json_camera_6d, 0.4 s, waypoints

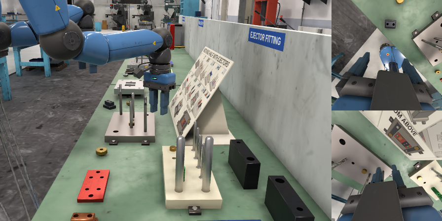R -22 -4 996, -3 95 31, 82 20 -54, 30. L -309 -168 1203, -2 95 31, 60 26 -76, 94. Base. Camera 398, 2 -95 -31
{"right": {"position": [-0.022, -0.004, 0.996], "rotation": [0.574, -0.241, 0.783, 0.819, 0.198, -0.539], "gripper": 0.030}, "left": {"position": [-0.309, -0.168, 1.203], "rotation": [0.798, -0.167, 0.579, 0.603, 0.257, -0.755], "gripper": 0.094}, "base": [0.000, 0.000, 0.000]}

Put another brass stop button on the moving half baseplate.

{"right": {"position": [0.016, 0.039, 0.899], "rotation": [0.845, -0.147, 0.514, 0.534, 0.273, -0.800], "gripper": 0.030}, "left": {"position": [-0.310, -0.168, 1.202], "rotation": [0.798, -0.169, 0.579, 0.603, 0.258, -0.755], "gripper": 0.094}, "base": [0.000, 0.000, 0.000]}
